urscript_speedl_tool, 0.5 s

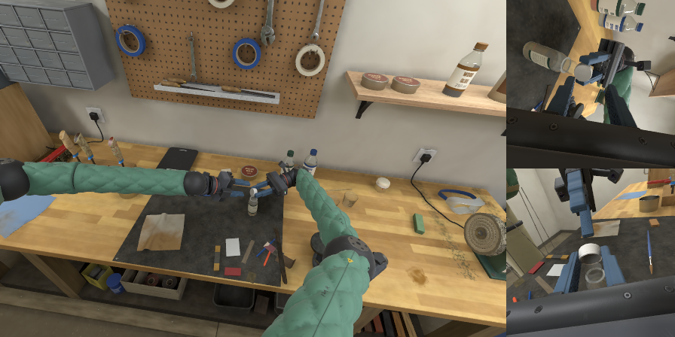R 59 717 679, -91 14 -39, -39 0 92, 30. L 8 680 657, 83 43 35, 39 -90 17, 46. Camera 850, 4 66 75, 100 -7 0

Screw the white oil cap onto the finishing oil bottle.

speedl(in_tool([0.000, -0.002, -0.001, 0.00, 0.06, 0.00]), a=5) # right
rq_move(195) # right
speedl(in_tool([-0.002, 0.002, 0.009, -0.02, 0.00, 0.00]), a=5) # left
rq_move(149) # left
